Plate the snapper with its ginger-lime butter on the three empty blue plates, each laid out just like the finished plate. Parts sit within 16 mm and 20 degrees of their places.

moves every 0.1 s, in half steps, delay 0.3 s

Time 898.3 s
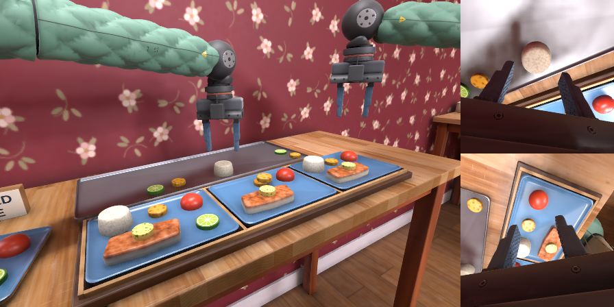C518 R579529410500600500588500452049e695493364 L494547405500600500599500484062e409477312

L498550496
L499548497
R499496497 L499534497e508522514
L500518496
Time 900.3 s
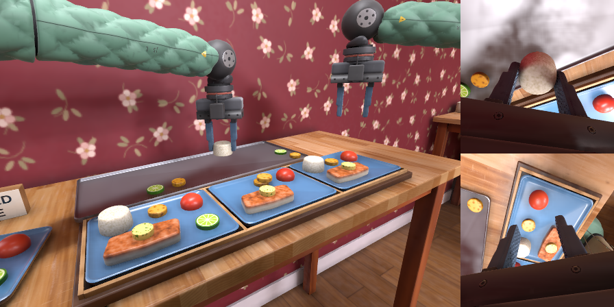C518 R579529410500600500588500452049e695493364 L494545405500600500599500484048e409477312

hold
L500496493
L504494474
L509490451
L513484423
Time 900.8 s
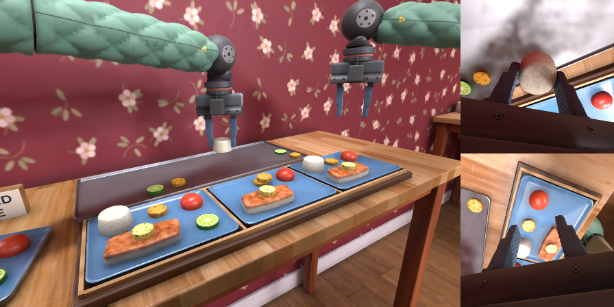C518 R579529410500600500588500452049e694493364 L494544405500600499599500484048e409475311

L519482398e474482467
L520482390e473480464
L521486391e475486468
L520508408e481500478
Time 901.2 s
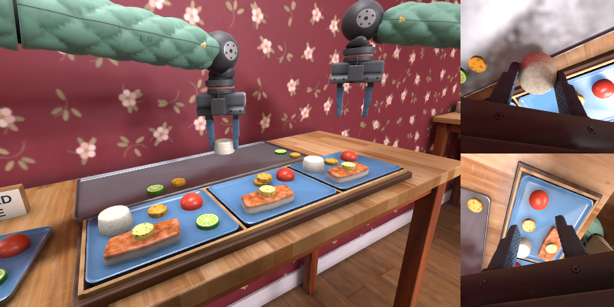C518 R579529410500600500588500452049e694493364 L496543395500600500599500484048e405473307

L515532431500500500500e486512491
L507552459e491528506
L503560483e497536517
L501552494e500534519
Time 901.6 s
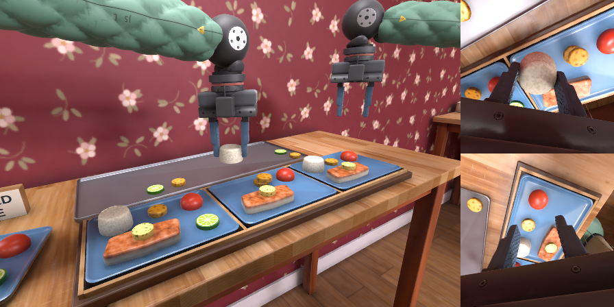C518 R579529410500600500588500452049e695493364 L500541373500600500599500484048e399468298

L500532496500500500508e502524515
L499512497e501514510
Le502512508
hold
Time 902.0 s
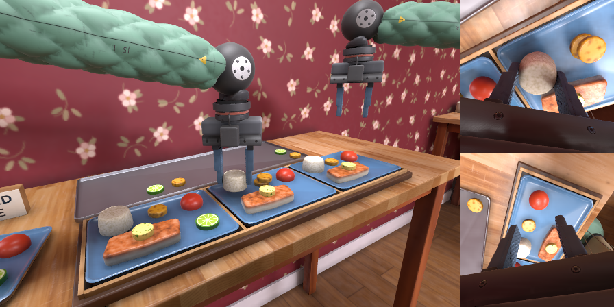C518 R578529410500600500588500452049e694493364 L501554367500600500599500484048e397474299

hold
hold
R488502504500500500495 L499474497
R475510513500496500500 L497452498500500500488
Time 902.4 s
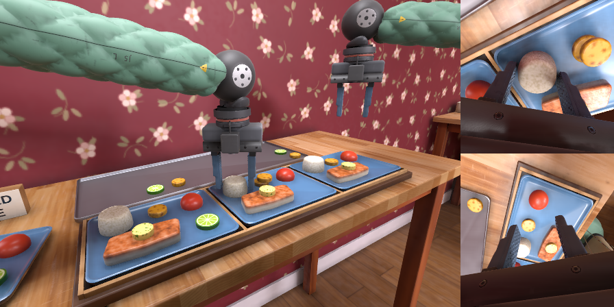C518 R579529410500600500588500452049e695493364 L501556367500600500599500484056e397475300

R461520525501492498500 L484442507e500478488
R447528535501490498500 L468442518500496500500
R440532540500488500500 L444462533500494500500
R437532541502488501500e436474545 L424486547500494500500
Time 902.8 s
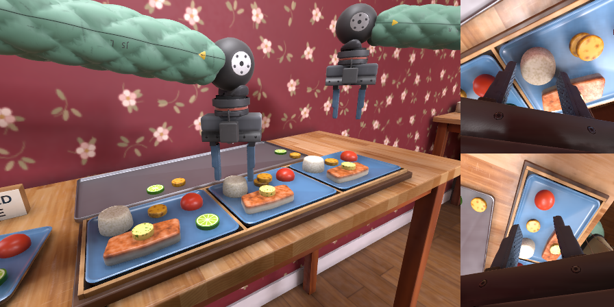C518 R575531412500600500589500454044e692492366 L500549368500600500599500484056e397473298

R436534542502488501500e435474544 L412502553500492500500
R440532540500488500500 L412508553500492500500
R447528535500488500500 L417510549500494500500e488524497
R453522530502490501500 L424508547502494501500
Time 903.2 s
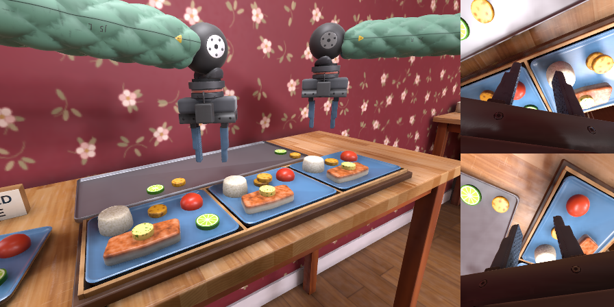C518 R562539422500600500592500462044e681486375 L487543377500600500599500488044e394471294

R467514519502492501500 L444504533502494501500
R478508512 L464502520
R490502505502498501500 L483500508
hold
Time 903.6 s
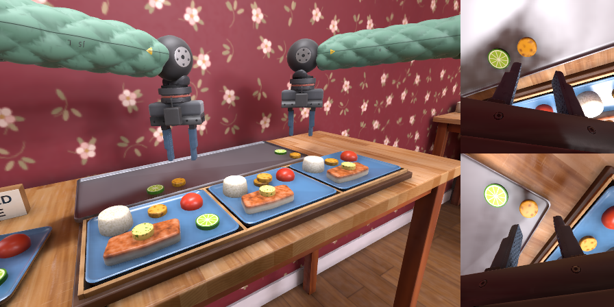C518 R551546430501600500595499469044e669483383 L470546388500600500600500493044e390475291

hold
L499496497
R499500497 L499500497
R499516497 L499518497
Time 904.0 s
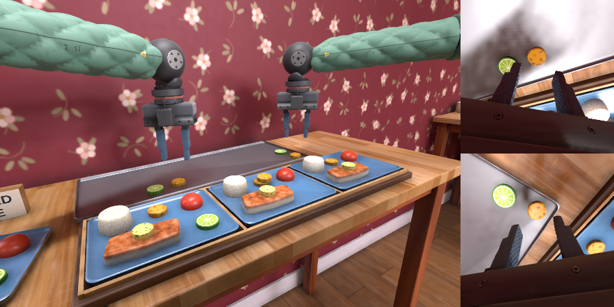C518 R549547432500600500596500471044e666483384 L466546390500600500600500494044e389477291

R499536497e486510510 L499538494
R501554498e485514512 L498554496
R501558498e487518513 L499558497
R499548497 L500548496
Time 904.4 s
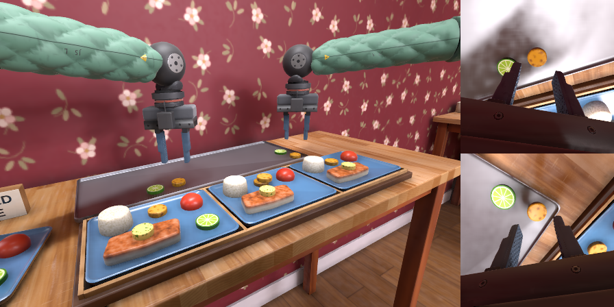C518 R549550432500600500596500471044e666484385 L466550390500600500600500494044e389477291

R500528496 L499530497
R500512496 L499512497
hold
hold
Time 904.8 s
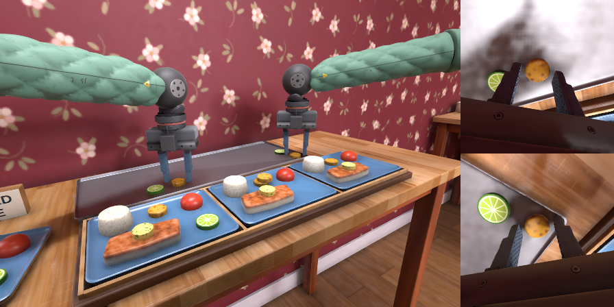C518 R549561432500600500596500471044e666487386 L466561390500600500600500494044e388483292

R500506496499500502487 L501498498500500500487
hold
hold
hold
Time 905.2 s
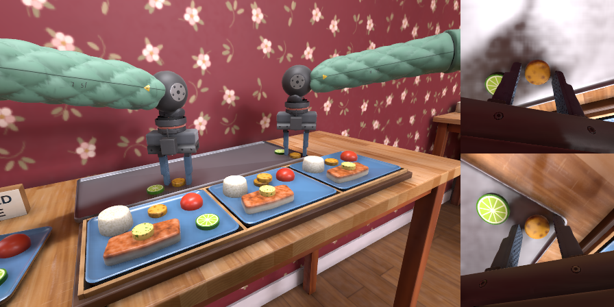C518 R549561432501600501596500471043e665487386 L466562390500600500600500494044e388484293

hold
hold
R498496496 L499488497
R498480496 L499472497
R498456496 L499452497e506480499
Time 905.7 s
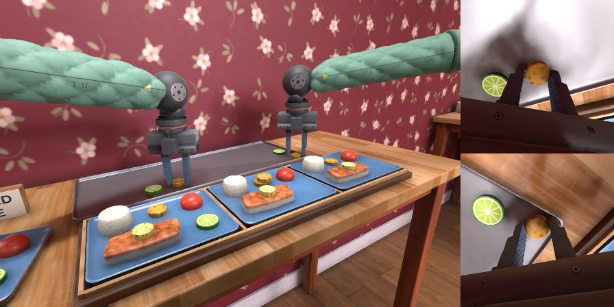C518 R549561432501600501596499471032e666487386 L467562390500600500600500494032e388484293

R499432494 L498432496e508472498
R500430496 L499432497e507478500
R499444497 L500448496e506486501
R498470499 L499470497
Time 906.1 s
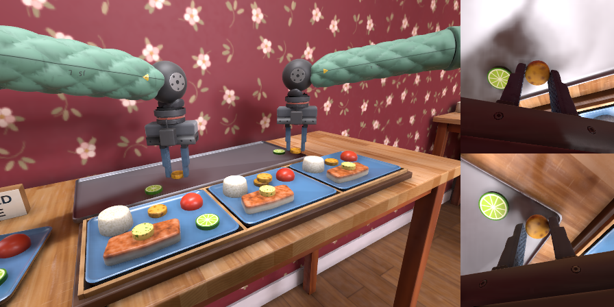C518 R549556432500600500596500471032e666486385 L466555390500600500600500494032e388481292

R498486499 L498486499
hold
hold
hold
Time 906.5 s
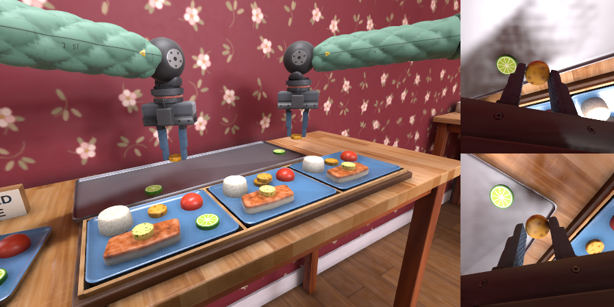C518 R549546432500600500596500471032e666483384 L466546390500600500600500494032e389476290

hold
R509494482500504500500 L500494477
R520490465500508500500e514502492 L500492451501502498500
R535486444500514500500e531504481 L502486421501506498500
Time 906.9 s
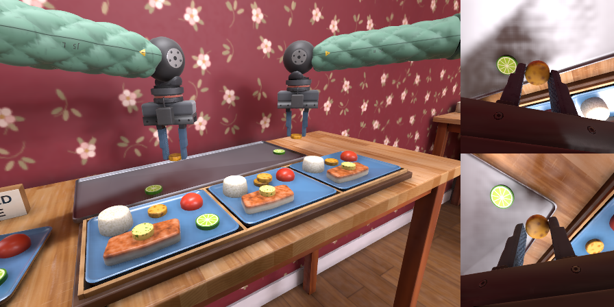C518 R549546432500600500596500471032e667483384 L466546390500600500600500494032e389476290

R545482429500518500500e545512474 L503482401500506500500
R550482420500522500500e550520470 L504482392500506500500
R550486420498524499500e547522470 L505486394500508500500
R544504431498524499500e539526475 L503502405500508500500
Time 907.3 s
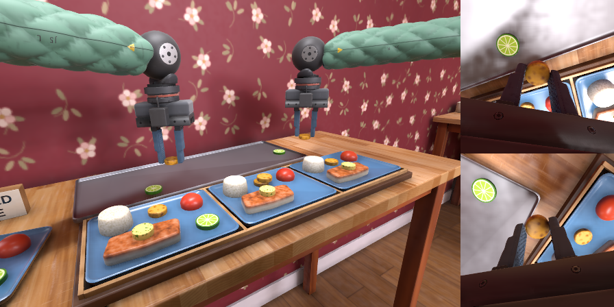C518 R555544423500600500593500463032e672484380 L467544377500600500600500491032e385475283

R534522446500520500500e532526480 L502518418498508499500
R522540464498514499500 L500540443
R509548482498510499500 L499554471497502501500
R501544494 L499550490e498524515
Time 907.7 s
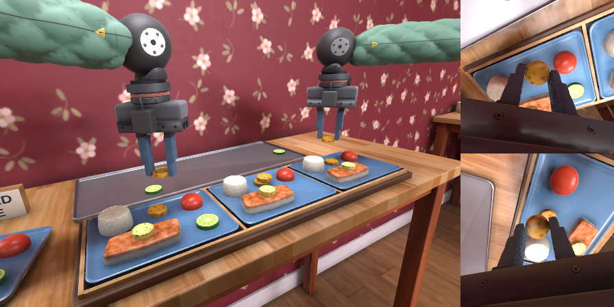C518 R565544407500600500585501448032e685489372 L467543355500600501599500486032e377473269

R499532497500500500508 L500532496500502500508e501516513
R500512496 L502512497e501512510
Le500508507
L499496497
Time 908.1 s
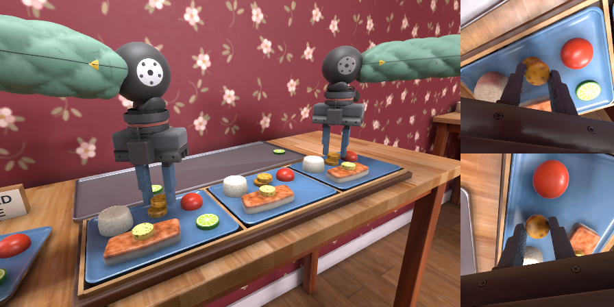C518 R567554404500600500582500443032e688494370 L467554350500600500599500484032e374478267

hold
hold
hold
L499498497
hold
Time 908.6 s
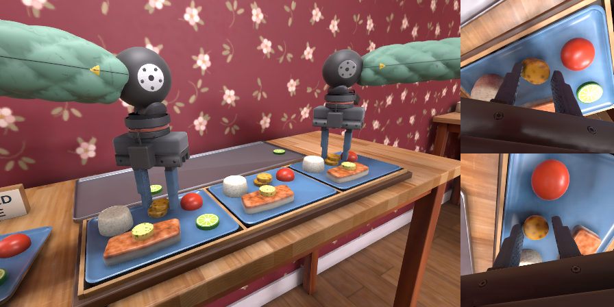C518 R567555403500600500582500443040e689494370 L467555350500600500599500484040e374479267

R499492497 L499494497
R499476497 L499478497
R497456501500500500510 L498460499500498500510
R491444511 L496450507
R479446527e467464519 L491452518500498500500e509482508
R465464549e450458530 L484464537500496500500e511488516
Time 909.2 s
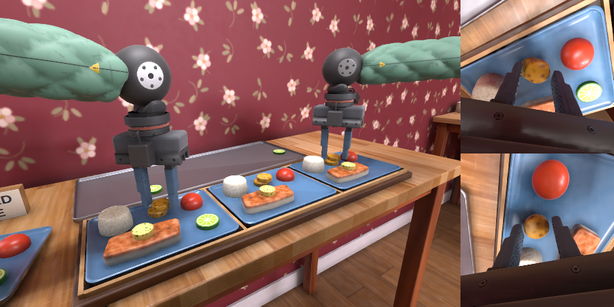C518 R567553404500600500582500443040e689494370 L467553350500600500599500484040e374478267

R452484565e437464541 L477480552500494500500e512500526
R445498576e428470547 L472494563500494500500e512510534
R445504576e426476546 L470504566500494500500e513512539
R446506575e423480544 L470508566502494501500e515514540
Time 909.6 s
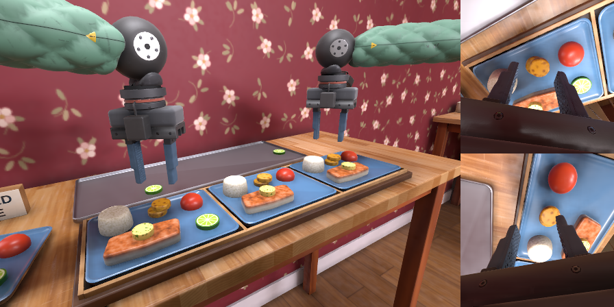C518 R563543410500600500582500443050e683488373 L465544355500600500599500486050e376474267

R449508574e422484541 L471506565502494501500e515516540
R452506569e425488540 L476506558e517520541
R453504563e428492535 L479506548502496501500e513516536
R465504544 L485504531503496499500e510512525
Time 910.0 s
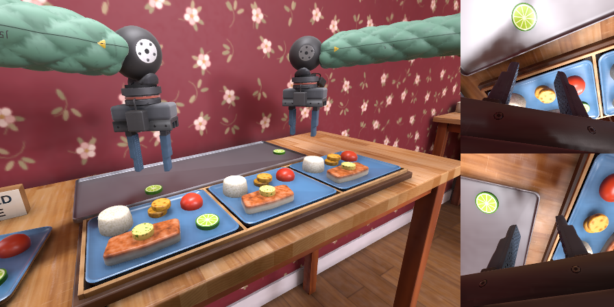C518 R551544428500600499582499443050e669482382 L459545370500600500600500490050e379475273

R479502527 L490500520
R491498511 L495496508
hold
hold
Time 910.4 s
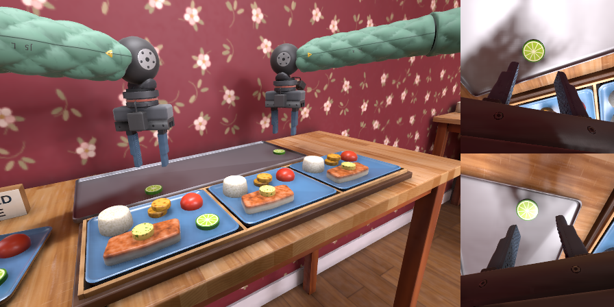C518 R541546442500600499582499443050e656479389 L455547381500600500600500494050e381477279

R499496497
R498500499 L499502497
R497516498 L497520498
R494536499 L493538496
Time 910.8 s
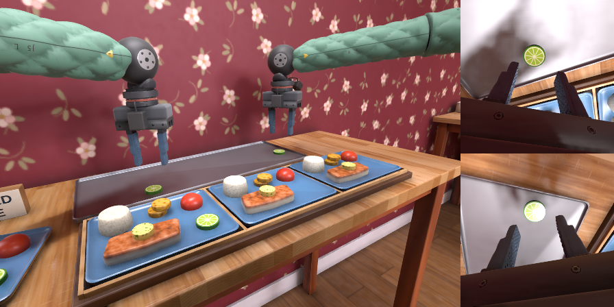C518 R540547444500600500582500443050e655479390 L454546383500600500600500494050e381477279

R493554500 L493554496
R496560500e479520515 L498560496e500532519
R499548497 L499550497
R500528496 L500530496
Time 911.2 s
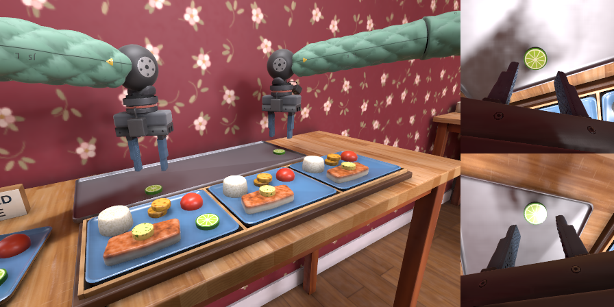C518 R539551444500600500582500443050e654481390 L454551383500600500600500494050e380480280

R500512496 L500514496500498500500
hold
hold
R499496497500500500486 L497496498500500500486
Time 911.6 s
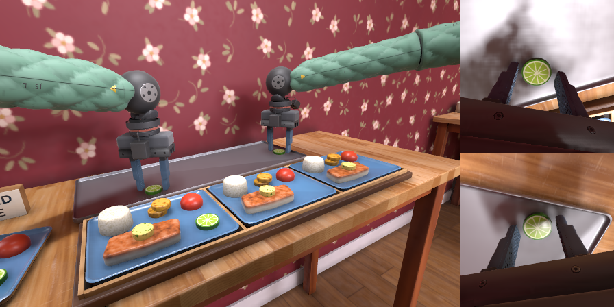C518 R539562444500600500582500443050e653484392 L453562382500600500600500494050e380485281

hold
L499498497
hold
R499494497 L499494497
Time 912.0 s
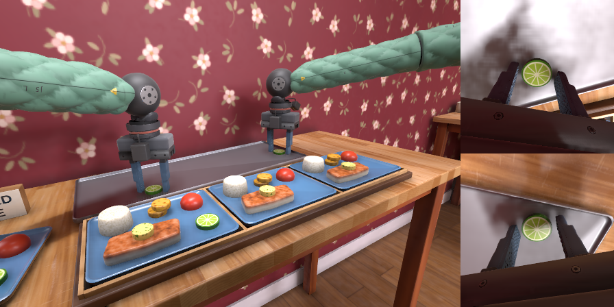C518 R539563444500600500582500443041e653485392 L453563382500600500600500495050e380485281

R499480497 L499480497
R499460497 L499462497
R499440497 L499442497
R499430497e487478499 L501430498e511474502
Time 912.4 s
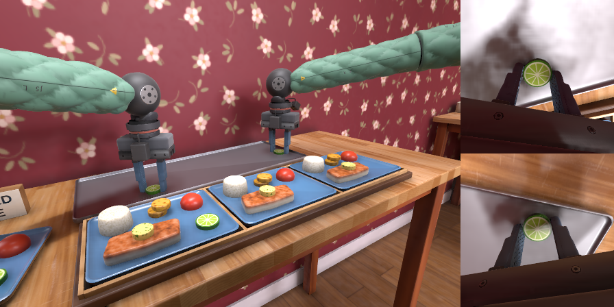C518 R539562444500600499582500443037e653485392 L453562382500600500600500495038e380485281

R499438497 L501440498
R499458497 L499458497
R500478500 L499478497
hold
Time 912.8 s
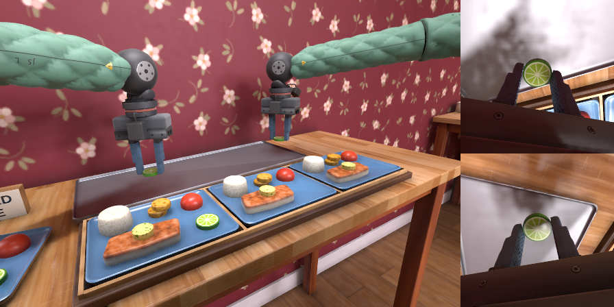C518 R539550444500600500582500443037e653481390 L453550383500600500600500495038e380480279

R499496497
hold
hold
hold
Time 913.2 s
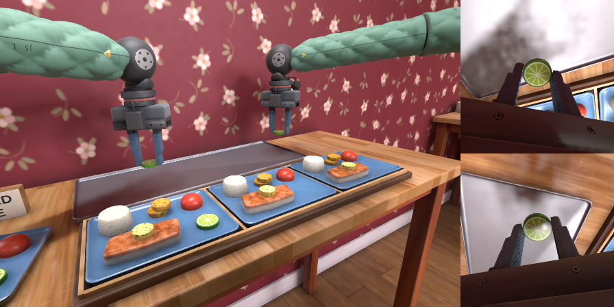C518 R539546444500600500582500443037e653479390 L453546383500600500600500495038e381478279

R511496486 L520496494500502500500
R525494471 L547494489500506500500
R543492454500498500500 L578492485500510500500
R558490442500496500500e553512476 L599490482500512500500e534490547
R563488433e560512469 L608490478500514500500e541486554
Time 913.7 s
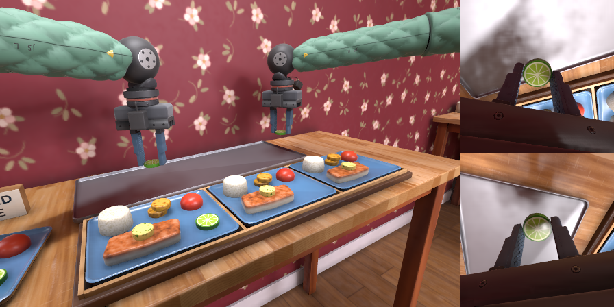C518 R541546442500600500582500443037e655479389 L457546382500600500600500493038e381477280

R564488432500496500500e562520468 L608490478500516500500e543490555
R562488431e561526467 L605492479501516498500e544496558
R560490434498496499500e559528466 L603490482501514498500e547496558
R563490433498496499500e558532463 L604492480500516500500e554496560
